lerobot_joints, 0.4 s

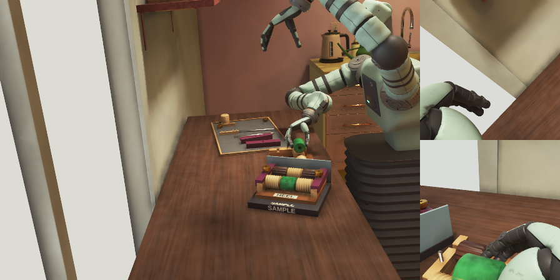R joints 74 25 -69 122 47 -91 152, 404 139 85, 1 71 -71, 100 -1 0, 36, tips 13 14 104, 20 63 106, 5 63 105. L joints 131 86 -70 85 142 -125 74, 473 338 463, 0 0 -100, -100 0 0, 81, tips 13 10 103, 18 -89 104, 3 -90 105. Torso joints 209. Base. Camera 598 1672 625, 8 -95 -31, -100 -5 -8
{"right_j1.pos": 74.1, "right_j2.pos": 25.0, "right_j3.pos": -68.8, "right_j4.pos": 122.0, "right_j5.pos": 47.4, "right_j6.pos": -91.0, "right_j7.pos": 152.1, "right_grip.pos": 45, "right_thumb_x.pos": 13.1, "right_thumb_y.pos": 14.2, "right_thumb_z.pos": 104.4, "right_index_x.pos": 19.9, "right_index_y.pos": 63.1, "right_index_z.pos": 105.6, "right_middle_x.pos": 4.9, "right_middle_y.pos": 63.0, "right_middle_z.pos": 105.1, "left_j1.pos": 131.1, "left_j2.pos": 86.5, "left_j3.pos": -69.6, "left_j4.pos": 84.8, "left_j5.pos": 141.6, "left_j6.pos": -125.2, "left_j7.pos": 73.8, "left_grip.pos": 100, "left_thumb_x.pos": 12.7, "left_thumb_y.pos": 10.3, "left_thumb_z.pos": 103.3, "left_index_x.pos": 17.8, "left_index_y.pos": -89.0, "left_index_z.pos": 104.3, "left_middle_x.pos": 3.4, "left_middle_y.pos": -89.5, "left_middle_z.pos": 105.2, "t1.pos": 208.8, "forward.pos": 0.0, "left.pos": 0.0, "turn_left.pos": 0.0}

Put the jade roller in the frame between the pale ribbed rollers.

{"right_j1.pos": 70.9, "right_j2.pos": 25.8, "right_j3.pos": -69.8, "right_j4.pos": 121.8, "right_j5.pos": 41.6, "right_j6.pos": -85.4, "right_j7.pos": 150.5, "right_grip.pos": 27, "right_thumb_x.pos": 15.1, "right_thumb_y.pos": 31.1, "right_thumb_z.pos": 101.4, "right_index_x.pos": 19.0, "right_index_y.pos": 53.9, "right_index_z.pos": 103.8, "right_middle_x.pos": 5.5, "right_middle_y.pos": 55.4, "right_middle_z.pos": 103.1, "left_j1.pos": 131.2, "left_j2.pos": 86.5, "left_j3.pos": -69.6, "left_j4.pos": 84.8, "left_j5.pos": 141.6, "left_j6.pos": -125.3, "left_j7.pos": 73.8, "left_grip.pos": 100, "left_thumb_x.pos": 12.7, "left_thumb_y.pos": 10.3, "left_thumb_z.pos": 103.3, "left_index_x.pos": 17.8, "left_index_y.pos": -89.0, "left_index_z.pos": 104.3, "left_middle_x.pos": 3.4, "left_middle_y.pos": -89.5, "left_middle_z.pos": 105.2, "t1.pos": 208.8, "forward.pos": -0.1, "left.pos": 0.0, "turn_left.pos": 0.0}
